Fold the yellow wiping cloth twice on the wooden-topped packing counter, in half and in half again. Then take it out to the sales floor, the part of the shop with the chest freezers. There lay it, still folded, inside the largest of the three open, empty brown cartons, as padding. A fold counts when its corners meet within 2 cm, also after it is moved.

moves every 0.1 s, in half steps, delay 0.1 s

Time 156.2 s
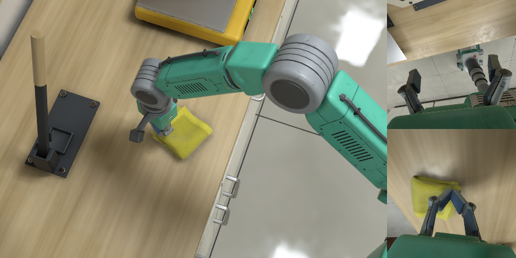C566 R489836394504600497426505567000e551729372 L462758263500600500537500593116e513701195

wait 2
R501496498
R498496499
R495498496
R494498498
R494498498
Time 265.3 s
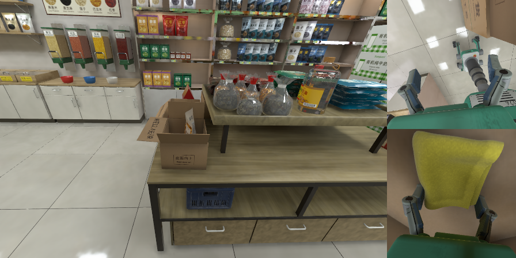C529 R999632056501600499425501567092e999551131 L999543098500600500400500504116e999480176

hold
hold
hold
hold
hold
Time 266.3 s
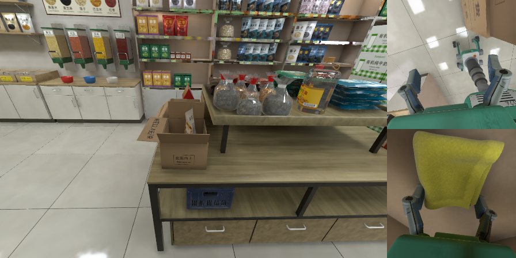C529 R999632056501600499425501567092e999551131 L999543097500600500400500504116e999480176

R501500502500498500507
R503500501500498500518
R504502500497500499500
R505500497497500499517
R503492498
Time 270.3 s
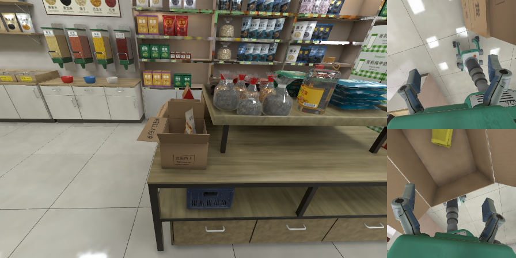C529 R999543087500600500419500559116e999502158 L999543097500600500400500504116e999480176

hold
hold
hold
hold
hold
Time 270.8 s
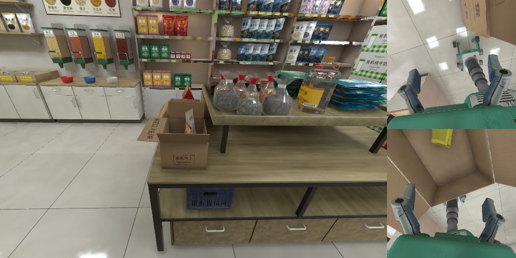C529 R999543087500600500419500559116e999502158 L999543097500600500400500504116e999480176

done
